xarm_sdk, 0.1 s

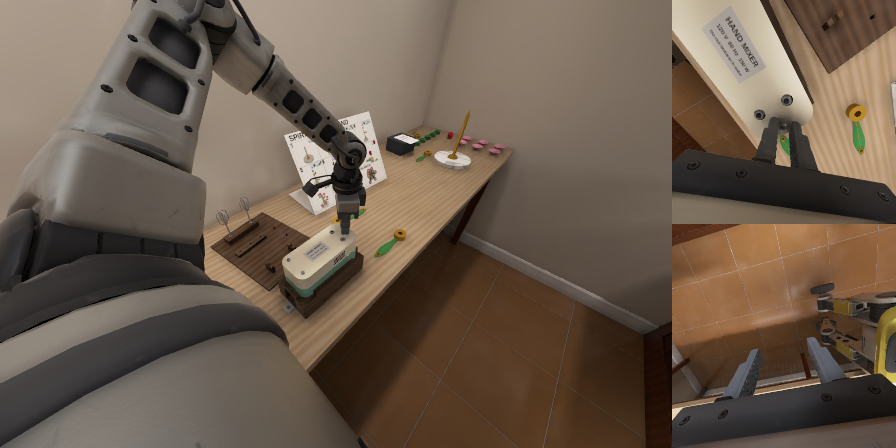R 328 -201 345, 0 0 -100, -100 0 0, 60. L 421 349 151, 0 0 -100, 66 75 0, 16. Base. Head 45 42. Camera 99 59 551, 52 53 -67, 71 -71 0
right.set_servo_cartesian([328.4, -200.9, 345.1, -180.0, 0.0, -90.1])
right.set_gripper_position(464)
left.set_servo_cartesian([421.4, 349.0, 151.0, 180.0, -0.1, 138.9])
left.set_gripper_position(122)
base.move(0.0, 0.0, 0.0)
head.move(45.1, 42.1)

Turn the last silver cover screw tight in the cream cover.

right.set_servo_cartesian([328.4, -200.6, 345.2, -180.0, 0.0, -90.1])
left.set_servo_cartesian([421.4, 349.1, 150.5, 180.0, -0.1, 169.4])
base.move(-0.2, 0.0, 0.0)
head.move(44.9, 42.1)
